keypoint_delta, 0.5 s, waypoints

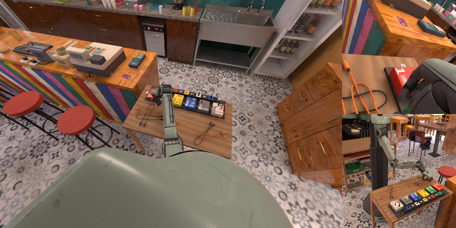R -120 734 599, -6 100 -4, -47 1 88, 11, tips 22 34 129, 24 78 131, 8 52 90, -13 48 80. Base. Head 38 57. Camera 817, 0 84 55, 100 0 0

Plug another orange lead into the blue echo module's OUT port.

R418532488429481463431481454t500500500i500500500m499500500r500501500 B500500500 E499500
